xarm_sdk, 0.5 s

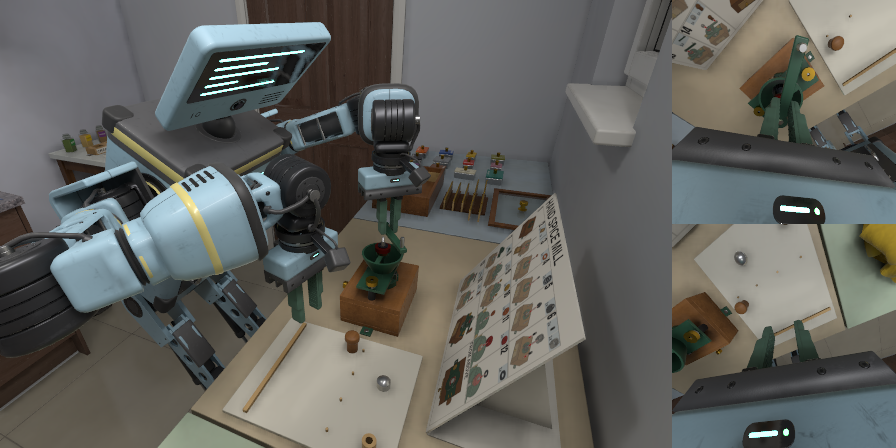R 466 -252 182, 0 0 -100, -25 -97 0, 29. L 523 -15 218, 0 -1 -100, -79 -62 0, 13. Base. Camera 704 -645 577, -37 80 -48, 91 41 -3
right.set_servo_cartesian([465.5, -252.3, 182.1, -179.9, -0.2, -14.6])
right.set_gripper_position(221)
left.set_servo_cartesian([523.3, -14.9, 217.7, 179.9, -0.4, -51.7])
left.set_gripper_position(102)
base.move(0.0, 0.0, 0.0)

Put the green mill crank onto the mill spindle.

right.set_servo_cartesian([465.6, -252.1, 182.0, -180.0, -0.2, -14.6])
left.set_servo_cartesian([523.6, -14.5, 187.9, 179.7, -1.1, -51.7])
left.set_gripper_position(0)
